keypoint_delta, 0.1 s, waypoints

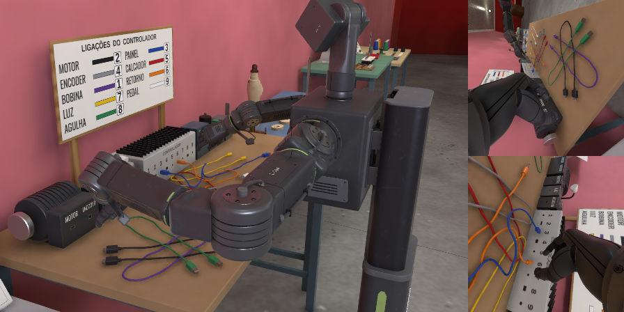R -89 534 1614, -42 71 57, -82 -3 -57, 17, tips 13 19 104, 13 60 105, 5 37 62, -8 34 55, -18 33 50. L -262 484 963, -51 82 27, -47 0 -88, 17, tips 13 -18 105, 13 -60 106, 6 -36 62, -8 -33 56, -18 -33 50. Base. Camera 652, 1 33 94, 100 -2 0

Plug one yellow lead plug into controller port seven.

R493510546564500517544500539t500499500i500501500m500501499l500500500 L501501499495498497500498505t500500500i500501500m500500499r500500500l500500500 B500501500
